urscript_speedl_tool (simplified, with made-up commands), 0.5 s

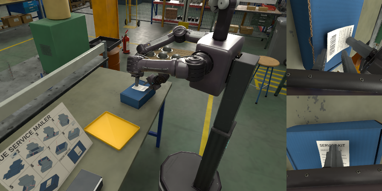R -29 789 1264, -7 98 -20, 54 21 81, 0. L 45 775 1222, -52 69 50, -59 -72 37, 33. Base. Camera 1742, 2 58 82, 100 -3 0

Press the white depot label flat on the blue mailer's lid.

right: speedl(in_tool([0.000, 0.000, 0.000, 0.00, 0.00, 0.00]), a=5)
right: rq_move(251)
left: speedl(in_tool([0.021, -0.026, -0.100, 0.00, 0.00, -0.01]), a=5)
left: rq_move(169)
set_base([0.000, 0.000, 0.000])
